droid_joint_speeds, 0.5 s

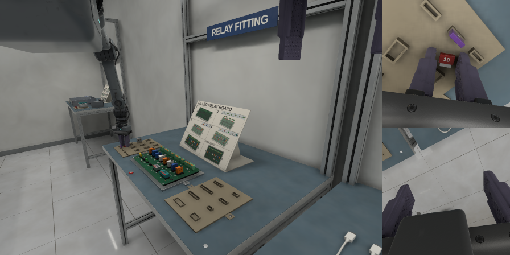R joints -8 131 7 137 -56 24 150, 329 -360 462, 0 0 -100, 0 -100 0, 94. L joints 25 76 -112 57 -4 20 144, 107 720 14, 0 0 -100, -77 64 0, 28. Torso joints 618. Base. Camera 115 -525 443, 31 91 -28, 94 -34 -4

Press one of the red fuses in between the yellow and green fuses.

[0.00, 0.00, 0.00, 0.00, 0.00, 0.00, 0.00, 0.00, 0.00, 0.00, 0.00, 0.00, 0.00, 0.00, 0.00, 1.00, 0.000, 0.000, 0.000, 0.000]
